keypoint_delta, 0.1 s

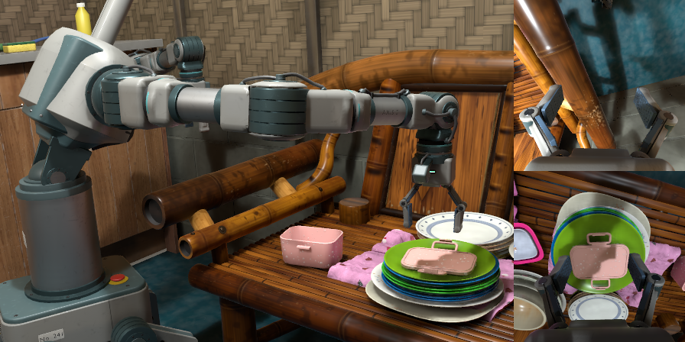R 305 411 1082, -3 100 -5, -89 -1 45, 79. L -189 296 1643, 0 100 0, -48 0 88, 96. Base. Camera 577, -2 25 97, 100 7 0

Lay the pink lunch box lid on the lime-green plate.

done
